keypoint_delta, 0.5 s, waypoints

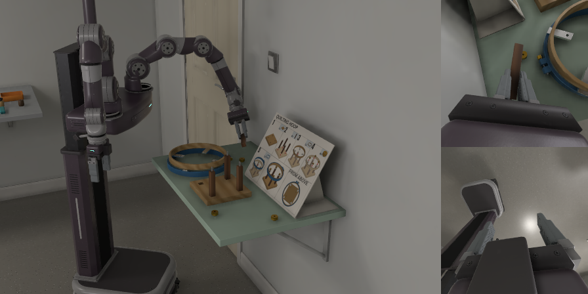R -449 821 1812, 0 100 0, -21 0 -98, 94. L 97 878 2345, 19 75 -64, -96 28 4, 19. Base. Camera 972, 0 37 93, 100 1 0

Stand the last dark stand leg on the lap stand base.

R500500500500500500500500500 L441469427535497506488495492 B500500500
